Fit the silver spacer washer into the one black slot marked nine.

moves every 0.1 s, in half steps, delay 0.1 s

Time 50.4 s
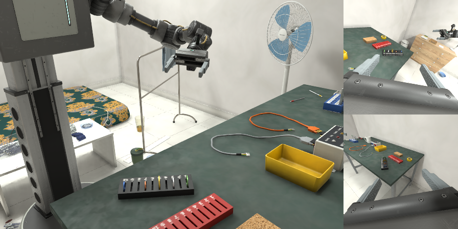C522 R379552387593529477486470406110e270554440 L506554482464528411407492535110e500540599

hold
R500504500 L500504500
R500514500e500514500 L500514500e500514500
R500530500e500530500 L500530500e500530500
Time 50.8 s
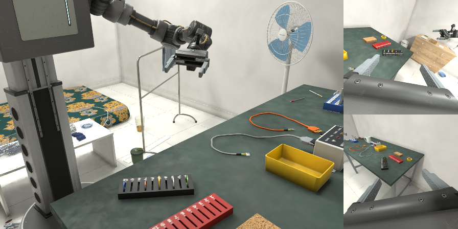C522 R379552387593529477486470406110e270554440 L506554482464528411407493535110e500540599

R500544500e500544500 L500546500e500544500
R500556500e502552504 L500556500e498550499
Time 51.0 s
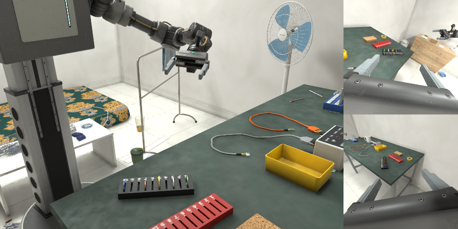C522 R378555387593529477486470406110e270557440 L506557482464528411407493535110e500542599

R500556500e502552504 L500556500e497550500
R500552500e500550503 L500550500e498550499
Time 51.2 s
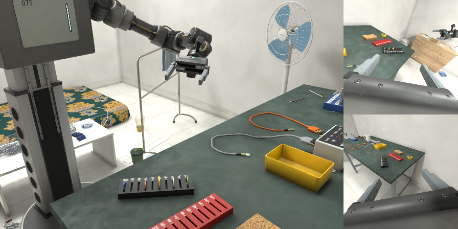C522 R379560387593529477486470406110e270562441 L506562482464528411407493535110e500547599

R500544500e500546500 L500544500e500546500
R500544500e500544500 L500544500e500546500
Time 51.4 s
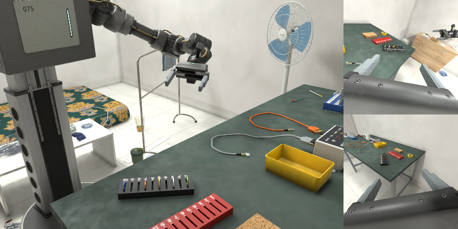C522 R379565387593529477486470406110e270567441 L506567482464528411407493535110e500552599

R500544500e500544500 L500544500e500544500
R500544500e498544499 L500544500e500544500
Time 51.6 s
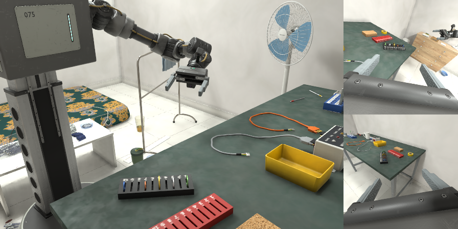C522 R379571387593529477486470406110e270573441 L506572482464528411407493535110e500559599

R500544500e498544499 L500544500e502544501
R500544500e500546500 L499546502e500546500
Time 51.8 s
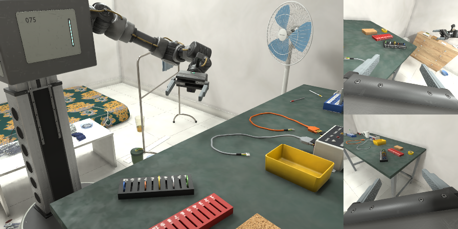C522 R379575387593529477486470406110e270578441 L506577482464528411407493535110e500563599

R500544500e500546500 L500544500e500544500
R500540500e498544499 L500540500e500544500
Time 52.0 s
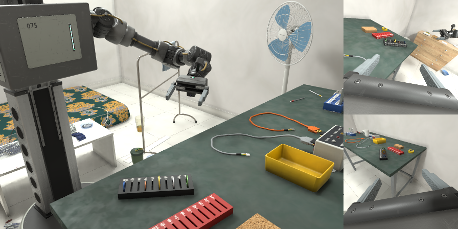C522 R379578387593529477486470406110e270580441 L506580482464528411407493535110e500565599

R500532500e497538492 L500530500e503540500
L500516500
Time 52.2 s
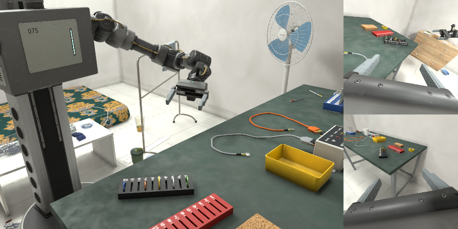C522 R379583387593529477486470406110e270586440 L506585482464528411407492535110e500571599

hold
hold
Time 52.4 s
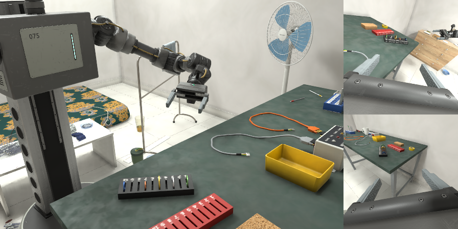C522 R379585387593529477486470406110e270587440 L506586482464528411407492535110e500573599

R499502502
hold
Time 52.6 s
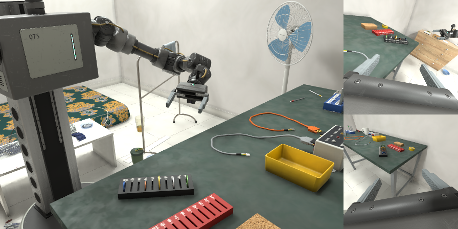C522 R379584387593529477486470406110e270587440 L506586482464528411407493535110e500572599

hold
L496502483504498498460
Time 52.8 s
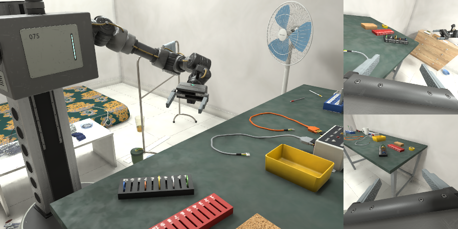C522 R378584387593529477486470406110e270587440 L506586482464528411407492535110e500572599

L493502465511496496460
L490502438520492496460
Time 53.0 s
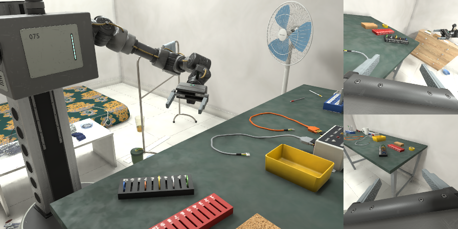C522 R378584387593529477486470406110e270587440 L506586480465529411406492535107e500573599

L490502420527488494460
L485500402531488492460
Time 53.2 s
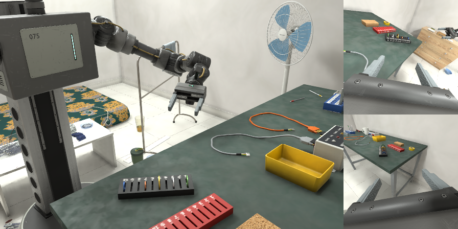C522 R378584387593529477486470406110e270587440 L505587472469538413405491530071e503572589

L483496395532486491460
L483494392535486491460
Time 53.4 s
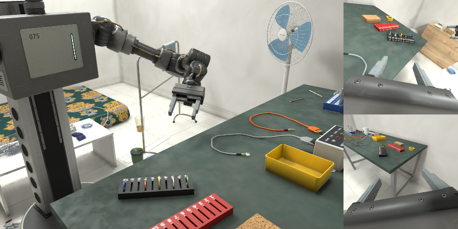C522 R378584387593529477486470406110e270587440 L503587464472545415404491527062e505571583

L481494391535484491460
L481492391535484491473
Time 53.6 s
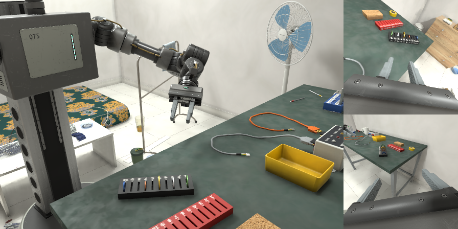C522 R379584387593529477486470406110e270587440 L502586454478555420403491521033e507568571

L481494394535484491500
L483494395536484492500
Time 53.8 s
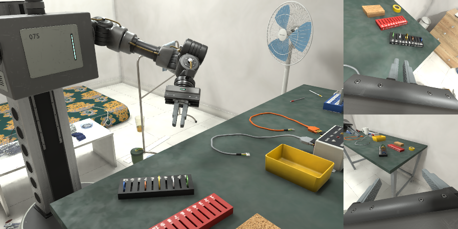C522 R379584387593529477486470406110e270587440 L500586443483565426401492515014e508562556

L481496394536486492500e465402342
L481502394535486491500e447396342
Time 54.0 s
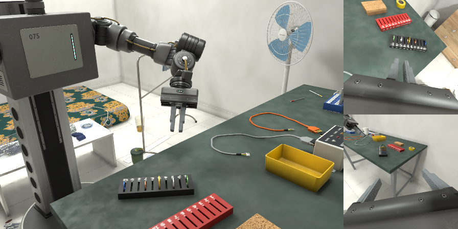C522 R379584387593529477486470406110e270587440 L498585430489576435401493508014e504550533

L484510396535484491500
L485522407532486491500
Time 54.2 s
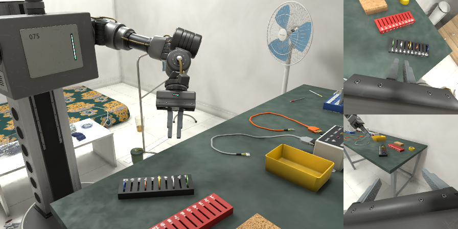C522 R378584387593529477486470406110e270587440 L497585423493581442400495504014e502545525

L488532423528488492500
L493538444521490494500
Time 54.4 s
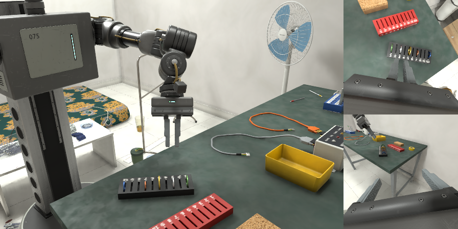C522 R378585387593529477486470406110e270587440 L495589412499588453400498498014e487533504

L497538458512492495500
L502532473505496497500
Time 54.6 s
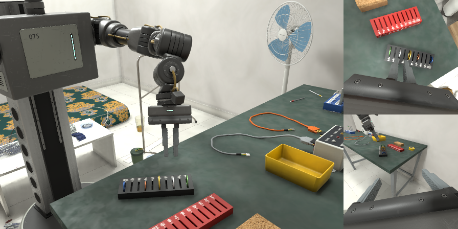C522 R378585387593529477486470406110e270587440 L495592408502590457400500495014e477529495

L502526483
hold
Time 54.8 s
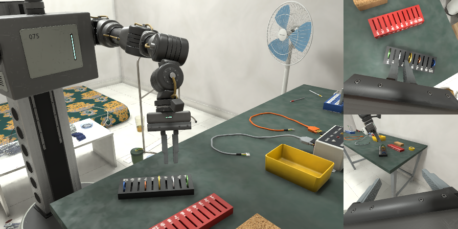C522 R378585387593529477486470406110e270587440 L495594406502591458400500495014e473529493

hold
hold
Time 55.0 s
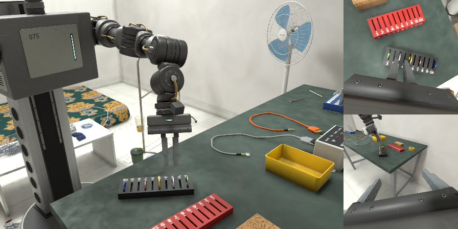C522 R378585387593529477486470406110e270587440 L495595406502591458400500495014e468528490

hold
Re498500499 L504510493497500500500e496502499
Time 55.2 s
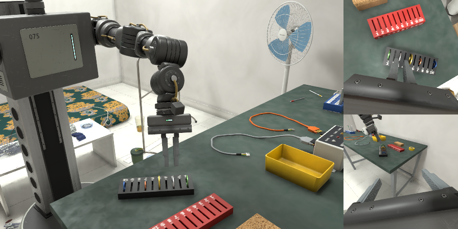C522 R379584387593529477486470406110e270587440 L495595406502591458400500495014e468528490

L504522490499500502500e479508487
L505534486e469516484
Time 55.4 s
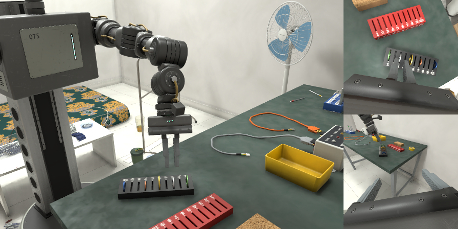C522 R378584387593529477486470406110e270587440 L495597405502590457400500495014e467529489

L504536483e471522485
L503534484e477526490
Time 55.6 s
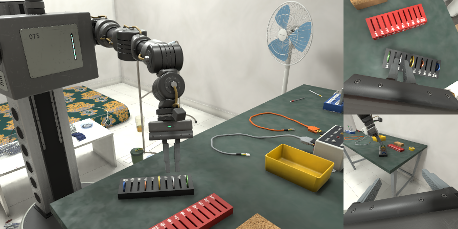C522 R378585387593529477486470406110e270587440 L495600404502590456400500495014e465530488

L502528491
L502522494
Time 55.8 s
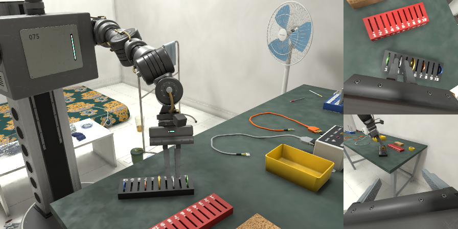C522 R378585387593529477486470406110e270587440 L495603402502590457400499495014e463532487

L502510494
L500506497
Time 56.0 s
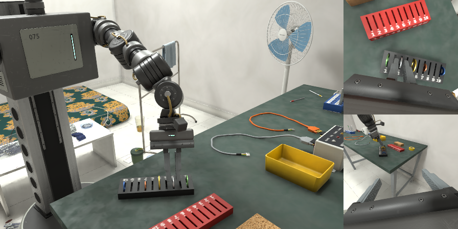C522 R379585387593529477486470406110e270587440 L496604401501591458400499495014e462535487

hold
hold
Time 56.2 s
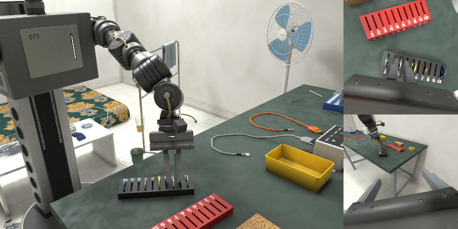C522 R378585387593529477486470406110e270587440 L495605401502590457400499495014e461535487

hold
hold
L500500500500502500487
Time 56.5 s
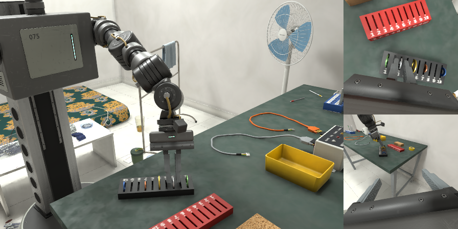C522 R378585387593529477486470406110e270587440 L496605401502590457400500495014e461535487

hold
hold
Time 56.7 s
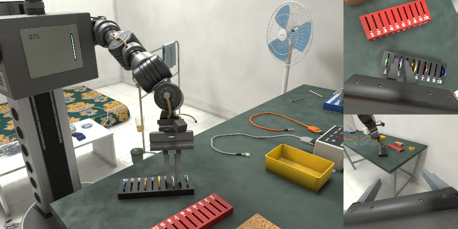C522 R378585387593529477486470406110e270587440 L496605401501590457400499496010e461535487

hold
L502498501
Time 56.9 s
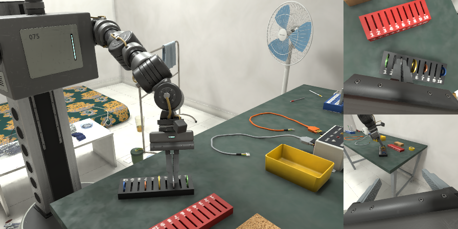C522 R378585387593529477486470406110e270587440 L496605401501590457400500496003e462535487

L502492501e510488504
L502486501e517480504
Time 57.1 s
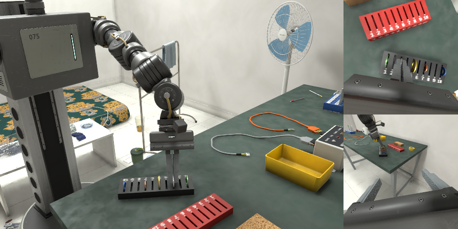C522 R378585387593529477486470406110e270587440 L496605401501590457400499496003e462535487

L500474500e520470507
L499468502e519468509
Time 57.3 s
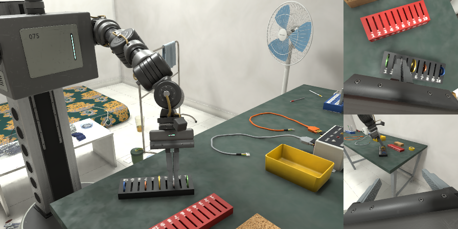C522 R378585387593529477486470406110e270587440 L496603401502590457400500496003e463533487

L489458501e516462509
L472458499e518458510
